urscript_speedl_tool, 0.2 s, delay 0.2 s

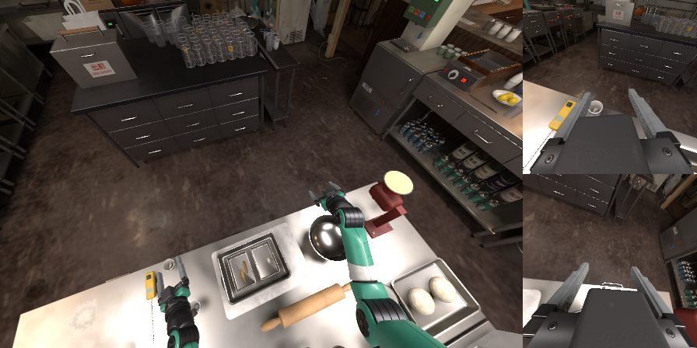R 249 691 351, -3 68 74, 90 -30 32, 80. L -331 739 59, -53 42 74, 75 -18 64, 70. Base. Camera 900, 0 85 52, 100 0 0

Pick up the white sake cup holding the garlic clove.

speedl(in_tool([0.000, 0.000, 0.000, 0.00, 0.00, 0.00]), a=5) # right
rq_move(0) # right
speedl(in_tool([-0.011, 0.004, 0.002, 0.16, -0.50, 0.18]), a=5) # left
rq_move(32) # left
set_base([0.000, 0.000, 0.00])
